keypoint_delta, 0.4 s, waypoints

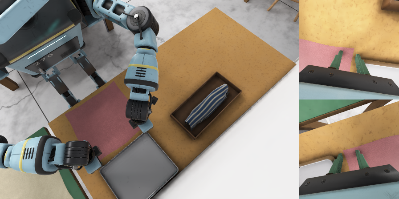R -256 783 71, -2 100 1, -59 -2 81, 40. L -67 783 216, -1 100 3, 59 3 -81, 39. Base. Camera 796, -4 92 39, 100 4 0

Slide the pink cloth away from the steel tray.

R498503502487500516511500484 L498503502488500518510500487 B500500500
